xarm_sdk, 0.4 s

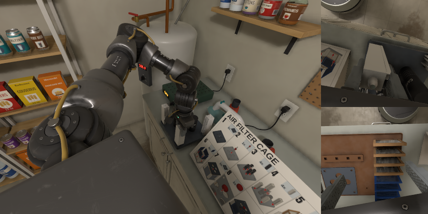R 343 -390 1239, 0 0 -100, 0 100 0, 110. L 441 372 1008, 0 0 -100, 20 98 0, 36. Base. Head 54 43. Camera 99 67 1586, 43 59 -69, 81 -59 0
right.set_servo_cartesian([342.8, -390.0, 1238.8, -180.0, -0.1, 180.0])
right.set_gripper_position(850)
left.set_servo_cartesian([440.9, 372.0, 1008.4, -179.8, 0.0, 168.4])
left.set_gripper_position(274)
base.move(0.0, 0.0, 0.0)
head.move(54.1, 43.2)

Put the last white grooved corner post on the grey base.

right.set_servo_cartesian([342.6, -390.0, 1238.8, -180.0, 0.0, 180.0])
left.set_servo_cartesian([441.6, 372.4, 998.8, -179.8, 0.1, 168.4])
left.set_gripper_position(182)
head.move(54.0, 43.2)
